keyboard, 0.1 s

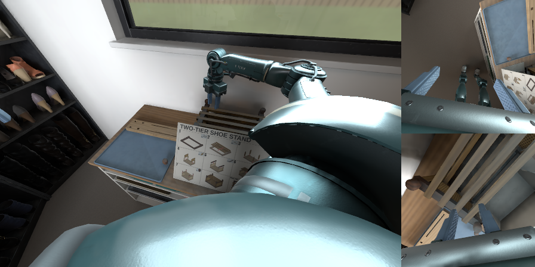R 63 387 564, 0 100 0, 59 0 -81, 42. L -458 178 177, 0 100 0, 74 0 67, 110. Base. Head -42 47. Camera 674, 0 73 68, 100 0 0

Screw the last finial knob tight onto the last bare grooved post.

R> a28 s6 q10
